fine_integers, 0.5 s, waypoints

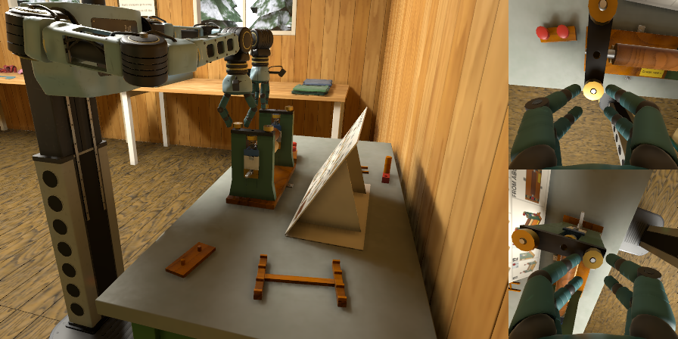R 446 68 244, 1 0 -100, -96 -29 -1, 34, tips 19 -25 131, 19 25 131, -19 24 131, -19 -24 130. L 432 348 244, 0 0 -100, 9 -100 0, 33, tips 19 24 131, 19 -25 131, -19 -24 131, -19 24 131. Base. Camera 778 -890 481, -26 90 -36, 96 28 1
44552,6791,24430,-25229,18618,-68,3366,1851,-2476,13145,1857,2511,13110,-1857,2419,13114,-1857,-2368,13048,43166,34839,24351,-31362,-1455,49,3286,1865,2437,13066,1857,-2469,13082,-1857,-2401,13105,-1857,2414,13102,0,0,0

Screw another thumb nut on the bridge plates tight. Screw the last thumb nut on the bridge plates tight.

43225,5085,24389,-31346,391,-6,3368,1851,-2501,13172,1857,2524,13138,-1857,2352,13044,-1857,-2401,13056,44606,33280,24402,-24553,-19578,-77,3387,1799,2476,13071,1857,-2477,13074,-1857,-2437,13113,-1857,2449,13110,-18,-58,8
